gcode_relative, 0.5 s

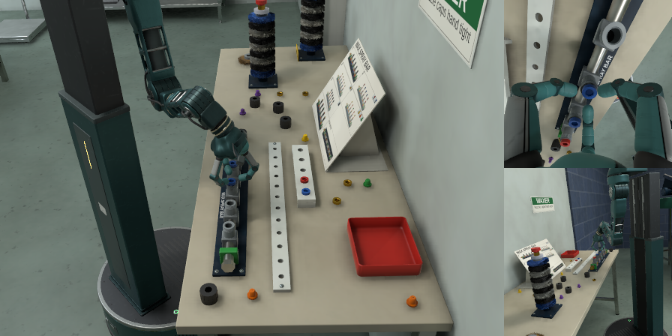R 51 -410 96, 0 0 -100, -63 78 0, 34, tips 0 -27 137, 21 12 136, -22 12 136. Base. Camera -594 -1270 895, 52 63 -58, 75 -66 -3

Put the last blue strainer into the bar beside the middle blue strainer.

G91 G1 X92.4 Y-68.7 Z1.4 A0.0 B0.1 C8.9 S34.6
